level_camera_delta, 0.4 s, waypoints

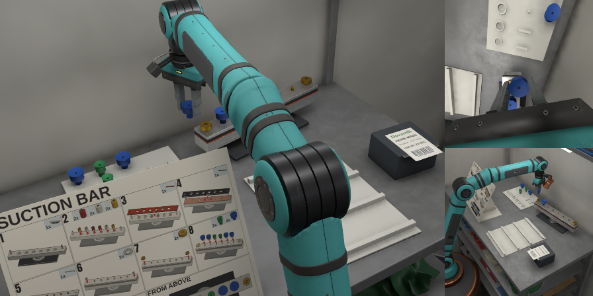R -111 689 1122, -1 100 0, -80 -1 59, 36. Base. Camera 849, -3 59 81, 100 4 0

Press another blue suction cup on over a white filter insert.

R606502559500501499464 B500500500
